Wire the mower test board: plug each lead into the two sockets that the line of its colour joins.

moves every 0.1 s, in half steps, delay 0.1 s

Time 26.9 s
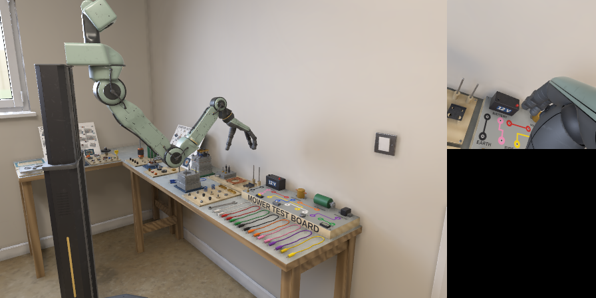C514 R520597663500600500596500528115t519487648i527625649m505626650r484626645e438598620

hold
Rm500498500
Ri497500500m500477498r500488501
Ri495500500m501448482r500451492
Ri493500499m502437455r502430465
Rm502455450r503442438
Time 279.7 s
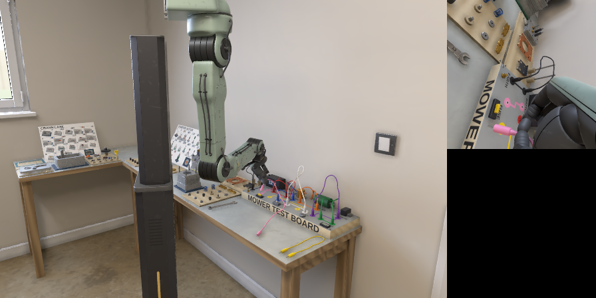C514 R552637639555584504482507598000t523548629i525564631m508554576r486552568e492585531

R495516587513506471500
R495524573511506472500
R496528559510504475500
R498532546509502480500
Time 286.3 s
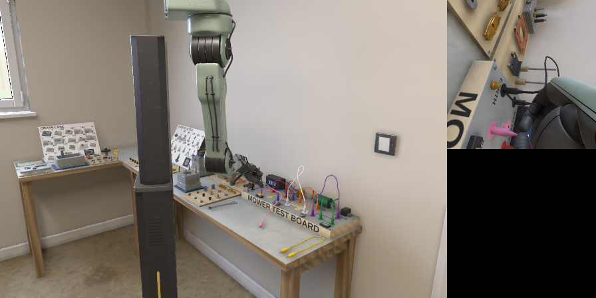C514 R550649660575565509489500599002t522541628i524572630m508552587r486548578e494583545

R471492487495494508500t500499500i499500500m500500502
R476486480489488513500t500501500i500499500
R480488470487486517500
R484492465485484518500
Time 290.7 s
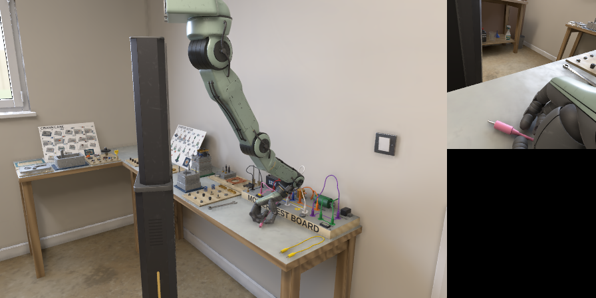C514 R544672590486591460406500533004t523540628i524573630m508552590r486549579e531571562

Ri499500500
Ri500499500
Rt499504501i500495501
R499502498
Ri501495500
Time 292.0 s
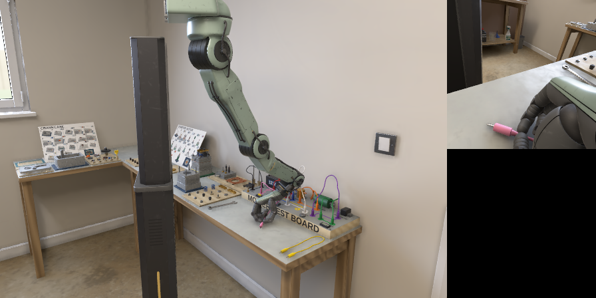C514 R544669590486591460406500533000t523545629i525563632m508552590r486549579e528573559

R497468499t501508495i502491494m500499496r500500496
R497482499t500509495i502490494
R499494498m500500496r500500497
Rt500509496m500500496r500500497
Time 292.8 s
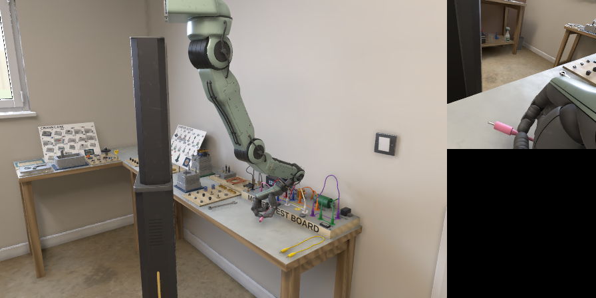C514 R544663590487591462406501534000t523546628i525562631m508552580r486550571e523576555

R500464507509510488500t502521487i504480485m500501497r500501497
R502460511512510486500t502520488i504481486m500501497r500501497
R503454517513512483500t502522486i505479484m500501498r500501498
R504452521514512480500t503524484i505477482r500501499
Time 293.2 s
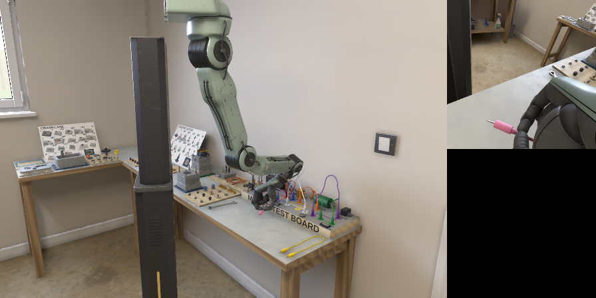C514 R545654593495595471410508543000t524547628i525562631m508553576r486551568e514582547

R505448532517516478500m500501499
R508440547521520473500t503524484
R511438561525522468500
R513442572528522464500
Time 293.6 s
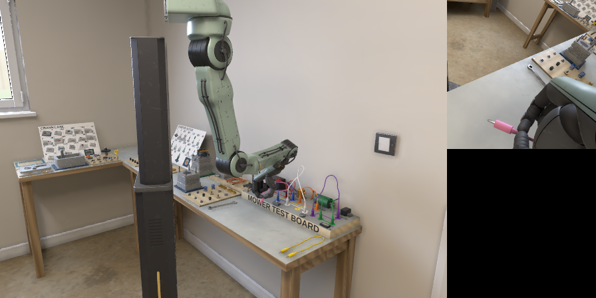C514 R547642604512598485420518557000t524547628i525562631m508554576r486552567e505585541

R517446581529524463500
R516452588529524463500
R517458593529524463500
R519464596531524462500
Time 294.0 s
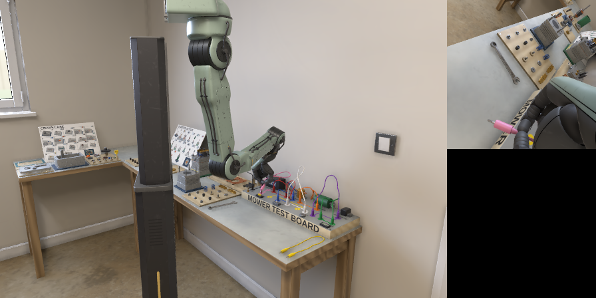C514 R552631624538593501438524575000t524547628i525562631m508554576r486552567e499586539

R520470598530526461500
R518474599530526461500
R518480599531524462500
R517488597529522463500
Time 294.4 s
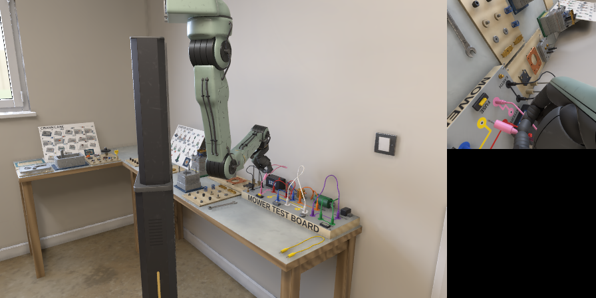C514 R558624646563577509462521590000t523547628i525562631m508554576r486552567e497586541

R516494588526520466500
R512502574523516469500
R508508563521514473500
R507512554519512477500
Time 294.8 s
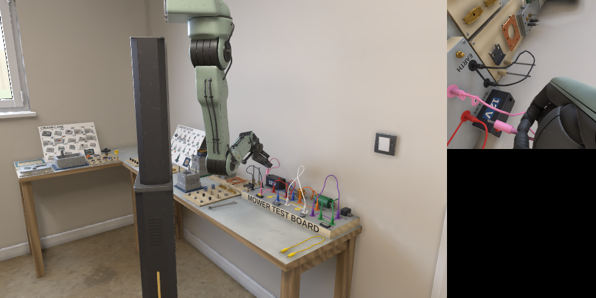C514 R562623662580559510479512597000t523547628i525562631m508554576r486552567e496584547

R506518545515510479500
R506522541515508482500
R504528533514506484500
R503534524511504487500
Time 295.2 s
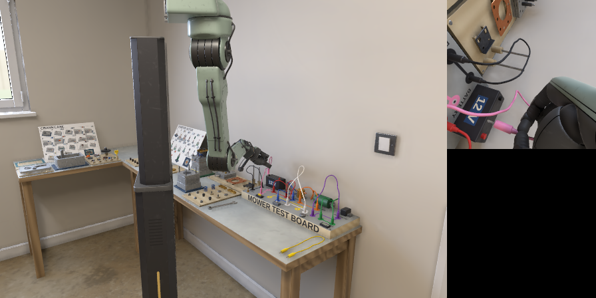C514 R564627671588547510488503599000t523547628i525562631m508554576r486552567e496583554

R500546516508502490500
R500562507
R500570500t503522486i505479484
R500560500t502520488i504480486
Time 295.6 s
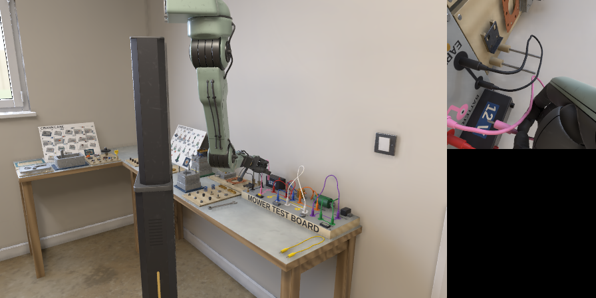C514 R564639674590542510489500599000t523547628i525562631m508554576r486552567e497581560

R499540498t503522486i505478484
R499516498t503524484i506477482
R499504498t503523485i505478482
Rt502521487i505480485
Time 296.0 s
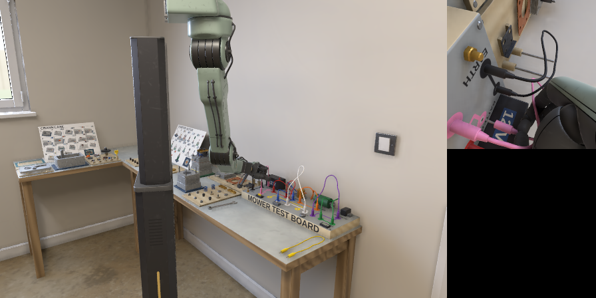C514 R564644674590542510489500599000t523547628i525562631m508554576r486552567e498580562

Rt502517490i504483488m500501498r500501498
Rt501513493i503487491
Rt501512494i503488492m500500499r500501499
Rm500499501r500500501
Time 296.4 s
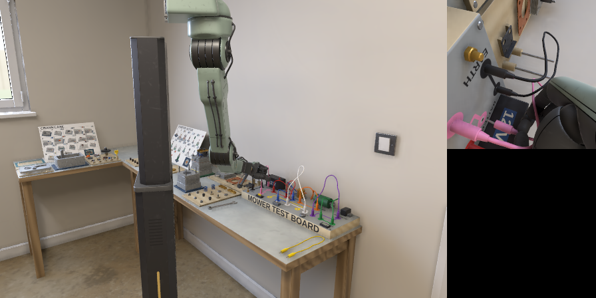C514 R564645674590543510489500599000t523547629i525562631m508555574r486552566e498580562

hold
hold
Rm500500501
hold
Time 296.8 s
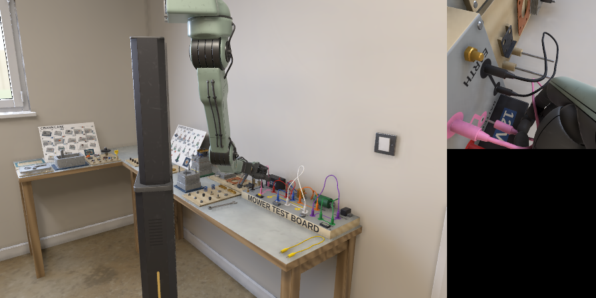C514 R564645673590543510489500599000t523547629i525562631m508554575r486552567e498580562

hold
hold
hold
R502502499
R503506498
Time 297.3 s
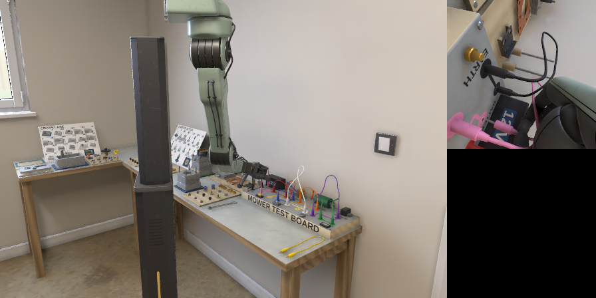C514 R564645673590543510489500599000t523547629i525562631m508554575r486552567e498580562

R502506499
R502506499
R500506500
R500508500
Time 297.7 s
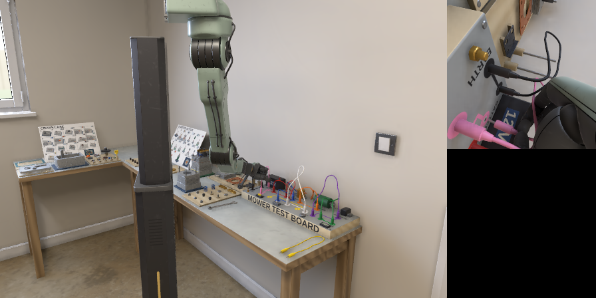C514 R564646673590543510489500599000t523547629i525562631m508554576r486552567e498580563

R500510500
R500512500t501513493i503486491
Rt502516491i504484489
Rt502518489i504482487
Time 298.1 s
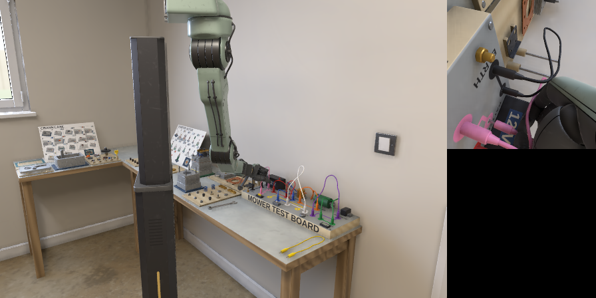C514 R564648674590543510489500599000t523547629i525562631m508554576r486552567e499579564

Rt502521487i505480485
Rt503523485i505478483
Rt503525483i506476480
Ri506476481
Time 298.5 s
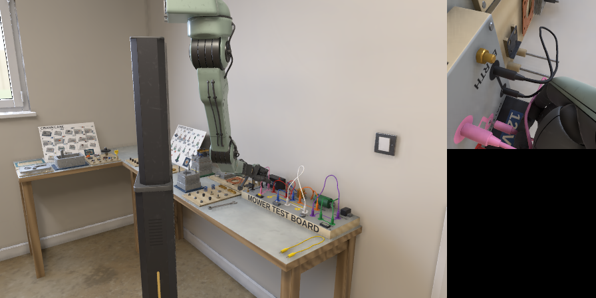C514 R564648674590543511489500599000t523547629i525562631m508554576r486552567e499579564

hold
hold
hold
R501504497499500498500
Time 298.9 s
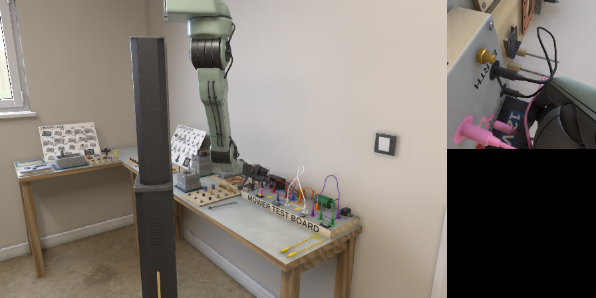C514 R564648674590543511489500599000t523547629i525562631m508554576r486552567e499579564

hold
R500504500
R499508503
R500518500
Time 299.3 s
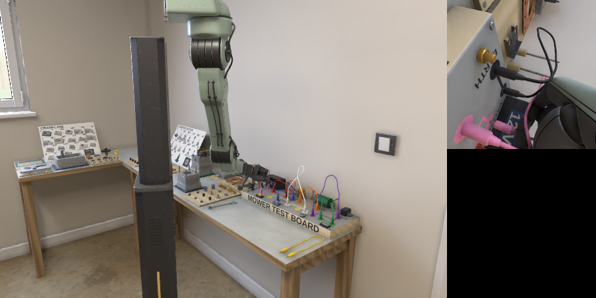C514 R564648674590543510488500599000t523547629i525562631m508554576r486552567e499578565

R500528496
R501532495
R499536491
R498536489
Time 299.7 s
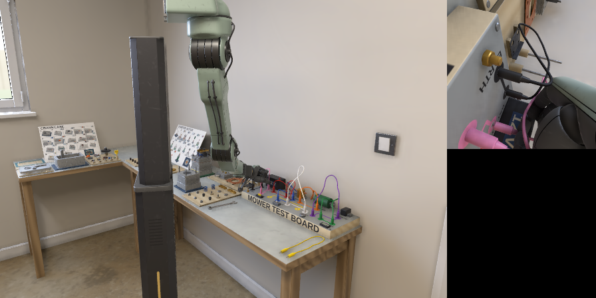C514 R564650674590543511489499599000t523547629i525562631m508554576r486552567e500577569

hold
R501522495
R500512496
R500506496
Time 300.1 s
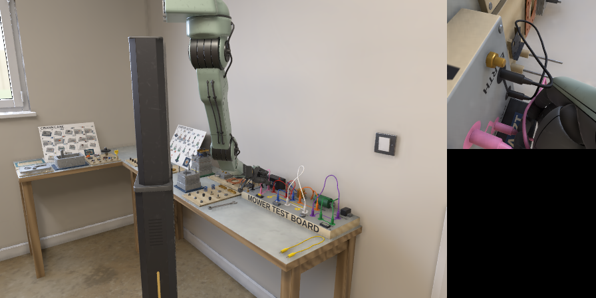C514 R564650674589544511488499599000t523547629i525562631m508554576r486552567e500577567

R501500497
R499498498
hold
hold
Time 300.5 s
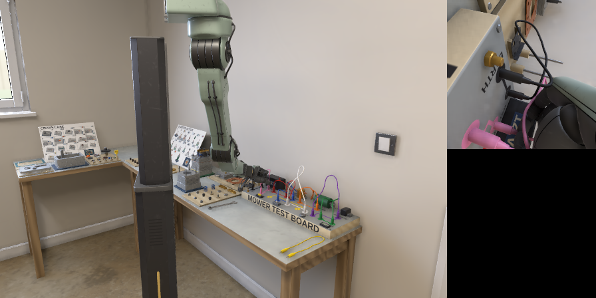C514 R564650674589544510488500599000t523547629i525562631m508554576r486552567e499578566

Rr500499501
R496500498t502518488i504484487m500500502r500498503
R495500499t500504496i501499496m500498508r500498506
R490500499t499493500i499510499m500499509r500496509
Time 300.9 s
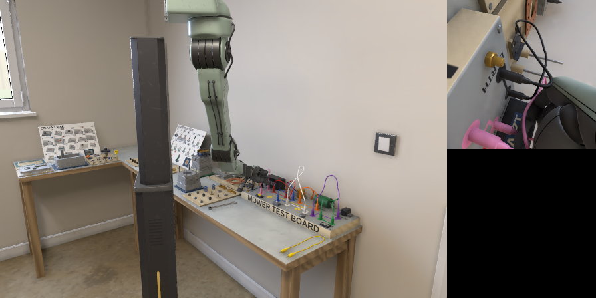C514 R564650674590543510489500599000t523547629i525562631m508554577r486551569e499578566

R478496499t499491501i499511500r500498509
R470490497t499491501i498511501m500500503r500499507
R474476495500502500500t500493500i499508500m500500503
R484458496499502505500i499505500m499500505r500500501
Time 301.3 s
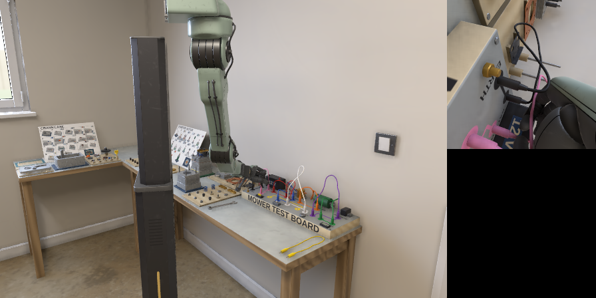C514 R560649673590543510489500599006t522539629i524574631m508553585r486548579e497580563

R484448496499502510500t500499500i499500500
R480450491497500511500t500502500i500497500
R477450488497500511500t500503500
R468454482495498515500
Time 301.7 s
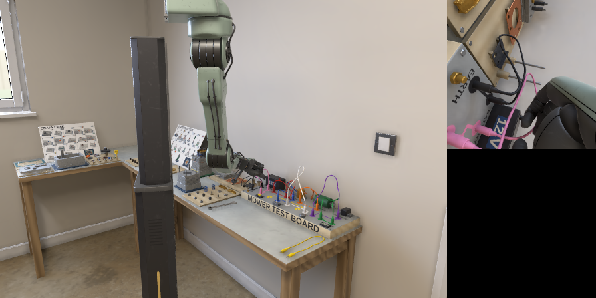C514 R555638672586550509489501599007t522537629i524575631m508553590r486548580e494583555

R457462472493496519500
R450466465492496521500i500499500
R439474446489496528500
R429484426486494534500
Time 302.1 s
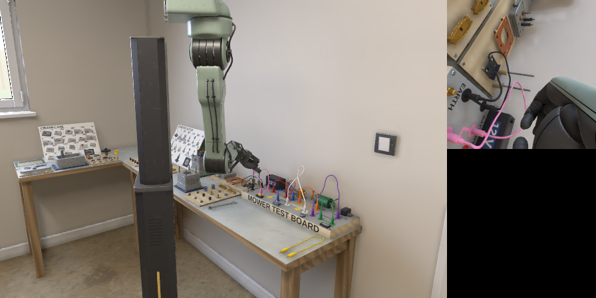C514 R545630665577563508486504599005t522539628i524574630m508553590r486548580e492585545

R430496409484492535500
R438508395482492536500
R455518384482494539500
R471524379481494538500
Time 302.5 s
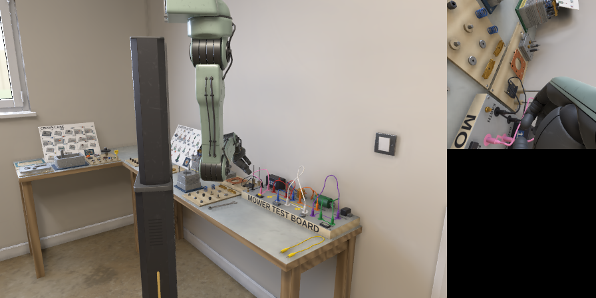C514 R529631644557582504477511597005t522539628i524574630m508553590r486548580e489587527

R488530376480496536500
R501532375480496536500
R511530383483498534500
R521526396484498528500
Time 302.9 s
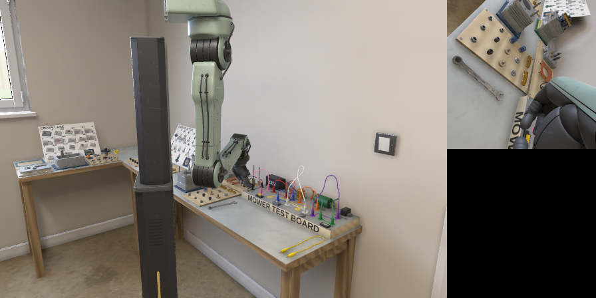C514 R526637617533594495468516594005t522539628i524574630m508553590r486548580e483586515

R528526403485498525500
R531526409487500522500
R533524412489500521500
R535524411489500521500
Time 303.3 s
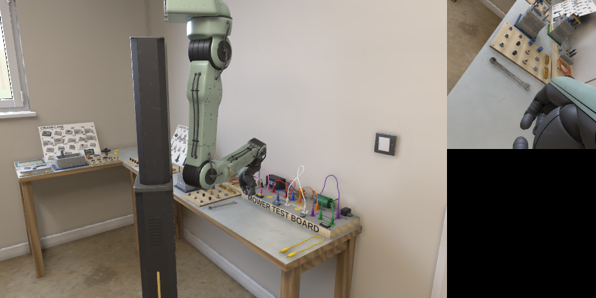C514 R530642596515598489463516592005t522539628i524574630m508553590r486548580e478586515

R540524412490502518500
R544524415492502517500
R546524414492500517500
R549524412492500517500
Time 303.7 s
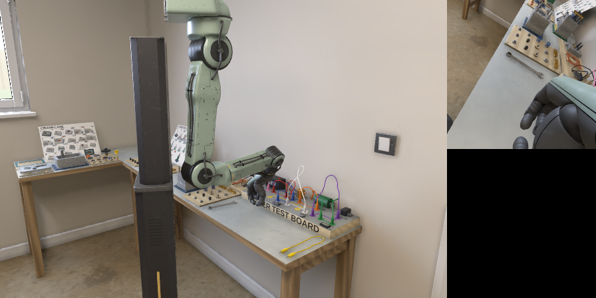C514 R538646577501599485460514591005t522539628i524574630m508553590r486548580e479587521

R553526409492502517500
R560530403492500521500
R567532398491500524500
R565530407492500521500
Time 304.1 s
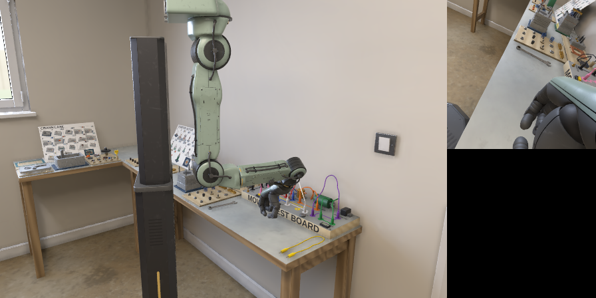C514 R549652557487598482458510590005t522539628i524574630m508553590r486548580e493587526

R557530421494498520500
R551528429494498520500
R544526438494498518500
R539526448495496515500
